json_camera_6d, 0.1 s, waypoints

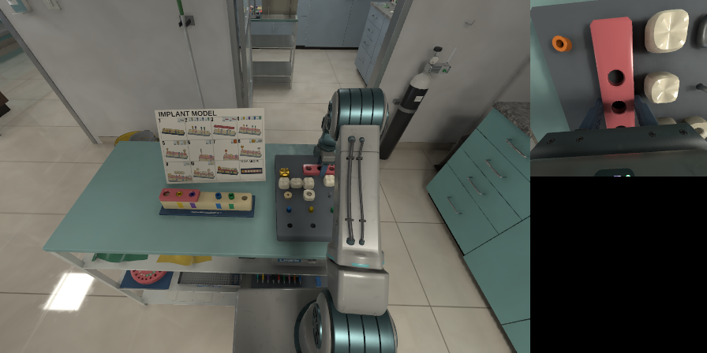R 234 -32 938, -1 67 74, -1 74 -67, 50. Base. Camera 737, 0 -66 -75
{"arm": {"position": [0.234, -0.032, 0.938], "rotation": [1.000, 0.015, 0.006, -0.007, 0.742, -0.670], "gripper": 0.050}, "base": [0.000, 0.000, 0.000]}

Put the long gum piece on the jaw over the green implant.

{"arm": {"position": [0.234, -0.052, 0.916], "rotation": [1.000, 0.007, -0.003, -0.008, 0.737, -0.675], "gripper": 0.040}, "base": [0.000, 0.000, 0.000]}
